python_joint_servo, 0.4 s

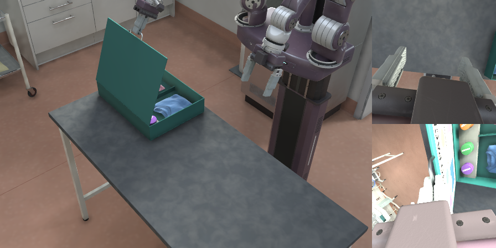R joints 44 8 41 89 60 27 -5, 456 -453 405, 58 -1 -82, -82 1 -58, 6. L joints 0 -4 17 120 3 25 -5, 425 181 472, 38 -2 -93, -5 -100 0, 92. Torso joints 930. Base. Camera 1330 913 1317, -48 -58 -66, -77 64 0
right.servo_j([0.772, 0.139, 0.717, 1.558, 1.046, 0.471, -0.084])
right.gripper.move(0.006)
left.servo_j([-0.001, -0.073, 0.299, 2.096, 0.048, 0.432, -0.085])
left.gripper.move(0.092)
torso.move(0.930)
base.move(0.000, 0.000, 0.000)

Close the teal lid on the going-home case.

right.servo_j([0.892, -0.002, 0.924, 1.597, 1.232, 0.516, -0.388])
right.gripper.move(0.005)
left.servo_j([0.001, -0.074, 0.300, 2.097, 0.052, 0.430, -0.091])
